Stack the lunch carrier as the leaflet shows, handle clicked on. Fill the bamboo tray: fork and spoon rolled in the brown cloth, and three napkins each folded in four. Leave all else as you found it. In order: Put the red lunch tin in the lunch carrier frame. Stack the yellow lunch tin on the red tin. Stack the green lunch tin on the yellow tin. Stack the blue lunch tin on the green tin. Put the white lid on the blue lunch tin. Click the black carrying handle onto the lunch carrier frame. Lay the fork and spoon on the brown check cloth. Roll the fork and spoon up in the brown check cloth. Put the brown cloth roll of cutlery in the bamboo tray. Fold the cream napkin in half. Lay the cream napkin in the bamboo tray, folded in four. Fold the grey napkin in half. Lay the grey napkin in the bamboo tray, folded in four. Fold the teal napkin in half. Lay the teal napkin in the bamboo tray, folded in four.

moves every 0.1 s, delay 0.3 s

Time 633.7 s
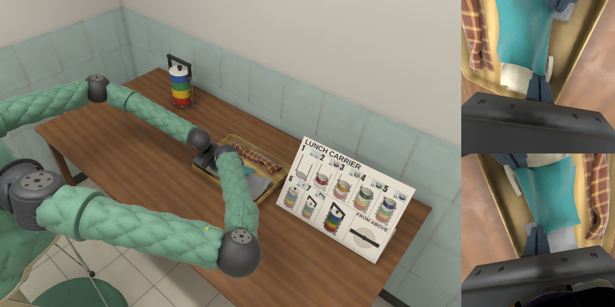C543 R498781517513593534564466569002e495698376 L477782535522594526436534431002e354707579

hold
R498498500500500499516 L499498500500500500516
hold
hold
L498498499
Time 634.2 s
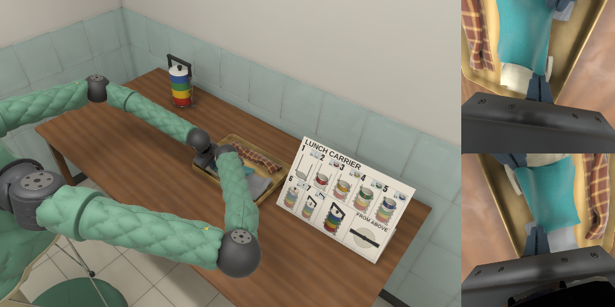C543 R498781516513593534564466569002e495698375 L477782535522594526437534431002e354707579

hold
hold
hold
hold
R498494498 L498496499
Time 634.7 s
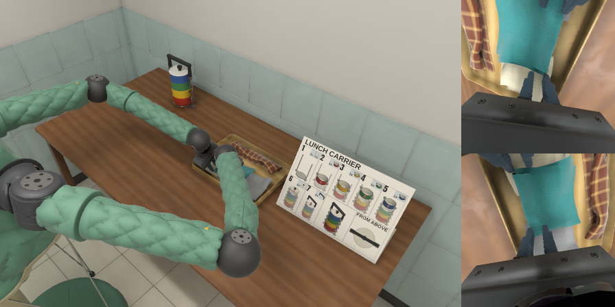C543 R498781516514593534563466569018e495698376 L477782535522594526437534431018e354707579

R497488496 L497493498
R496482494498500502500 L496489498
R496478493496500504500 L495486497499500501500
R497472492495500505500 L495483497497500502500
R499470490494499505504 L495481497496500503500
R501476484494500504500 L494480498496500504500
R503482478496502503510 L494481497496500504500e503494498
